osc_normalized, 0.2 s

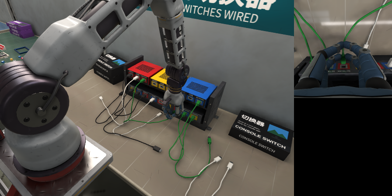R 709 -95 867, 2 0 -100, 1 100 0, 0, tips 18 -2 146, 18 7 147, -18 12 146, -18 -12 146. Base. Camera 66 -386 1481, 66 46 -59, 58 -81 2

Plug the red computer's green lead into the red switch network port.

[0.023, 0.002, -0.001, 0.000, 0.000, 0.000, 1.00, 0.000, 0.000, 0.000, 0.000, 0.000, 0.000, 0.000, 0.000, 0.000, 0.000, 0.000, 0.000, 0.000, 0.000, 0.000]
